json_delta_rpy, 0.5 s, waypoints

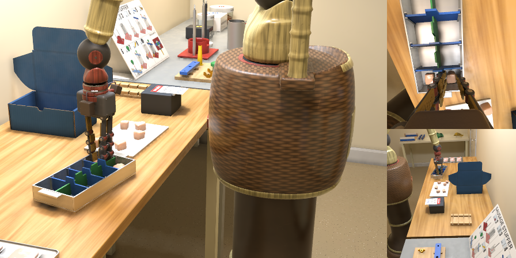R 478 169 45, 0 -1 -100, 92 -39 0, 30. Camera 51 1584 673, 11 -93 -35, -99 -13 1

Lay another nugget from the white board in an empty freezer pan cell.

{"arm": {"position": {"x": -14.4, "y": -54.4, "z": 44.0}, "rotation": {"roll": 0.1, "pitch": 0.2, "yaw": -0.5}}}
